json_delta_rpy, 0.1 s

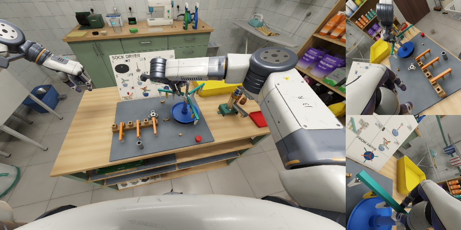R 606 -54 191, -4 -34 -94, 95 -32 7, 0, tips 15 36 124, 16 56 126, 6 45 63, -10 43 56, -22 42 51. L 536 364 282, 1 0 -100, -17 99 0, 14, tips 15 -26 124, 15 -68 126, 6 -43 74, -10 -40 66, -21 -39 59. Camera 126 -3 596, 63 -2 -78, -4 -100 0

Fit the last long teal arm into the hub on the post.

{"right": {"position": {"x": -0.1, "y": -0.1, "z": -2.3}}}
